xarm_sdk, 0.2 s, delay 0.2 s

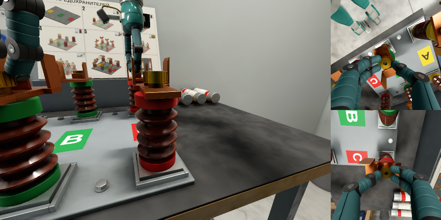R 570 -148 153, 1 -1 -100, 100 -8 1, 18, tips 0 -18 145, 12 17 146, -12 17 146. L 350 39 151, 0 1 -100, 68 73 0, 20, tips 0 19 146, 12 -18 146, -12 -18 147. Base. Camera 179 -43 142, 85 -44 -29, -46 -89 0
right.set_servo_cartesian([570.0, -147.9, 153.0, 179.7, 0.4, 85.5])
right.set_gripper_position(121)
right.move_thumb(0.0, -17.9, 145.3)
right.move_index(11.5, 17.0, 146.0)
right.move_middle(-11.5, 17.1, 146.3)
left.set_servo_cartesian([350.4, 39.1, 150.6, 179.9, -0.4, 137.2])
left.set_gripper_position(137)
left.move_thumb(0.0, 19.3, 145.9)
left.move_index(11.5, -18.3, 146.3)
left.move_middle(-11.5, -18.1, 146.6)
base.move(0.0, 0.0, 0.0)

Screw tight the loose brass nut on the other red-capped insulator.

right.set_servo_cartesian([571.9, -146.8, 151.8, 179.1, -0.1, 31.2])
right.set_gripper_position(7)
right.move_thumb(0.0, -13.0, 143.3)
right.move_index(11.5, 14.6, 145.5)
right.move_middle(-11.5, 13.1, 145.3)
left.set_servo_cartesian([351.2, 38.5, 149.5, 180.2, -0.1, 102.7])
left.set_gripper_position(16)
left.move_thumb(0.0, 9.8, 142.6)
left.move_index(11.5, -12.0, 144.4)
left.move_middle(-11.5, -11.6, 144.7)
base.move(0.1, 0.1, 0.0)
